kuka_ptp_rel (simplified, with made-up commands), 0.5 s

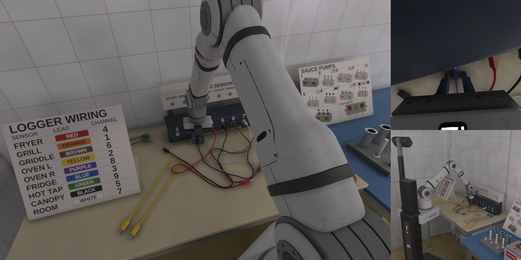R joints 21 49 96 -4 28 18, 615 -223 14, 11 -7 -99, -58 -81 0, 27. Torso joints 561. Base. Camera 70 199 568, 65 -49 -58, -63 -78 -5

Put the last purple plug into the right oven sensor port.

PTP_REL {A1 -0.02, A2 0.05, A3 -0.03, A4 -0.03, A5 0.00, A6 0.04}
GRIP(0.3)
